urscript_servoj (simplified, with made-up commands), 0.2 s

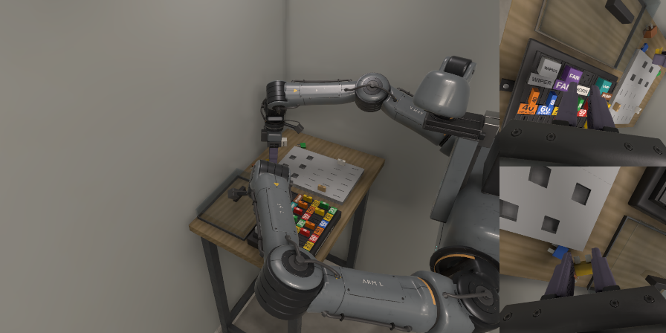R joints 109 15 -128 45 -73 47 94, 657 -223 79, -3 20 -98, -46 87 19, 28. L joints 114 33 -107 101 -52 18 -3, 541 43 130, 18 -46 -87, 14 -86 49, 19. Torso joints 378. Base. Camera 170 738 948, 40 -66 -64, -88 -47 -7
right: servoj([1.9004, 0.2547, -2.2387, 0.7901, -1.2826, 0.8166, 1.6470])
right: rq_move(179)
left: servoj([1.9933, 0.5823, -1.8596, 1.7640, -0.9093, 0.3169, -0.0566])
left: rq_move(204)
set_torso([0.378])
set_base([0.000, 0.000, 0.0000])

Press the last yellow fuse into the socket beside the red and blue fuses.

right: servoj([1.9242, 0.2576, -2.2095, 0.8868, -1.1809, 0.9490, 1.3703])
right: rq_move(190)
left: servoj([1.8897, 0.7195, -1.8014, 1.7968, -0.6907, 0.2508, 0.0223])
left: rq_move(196)
set_base([0.000, 0.000, 0.0001])
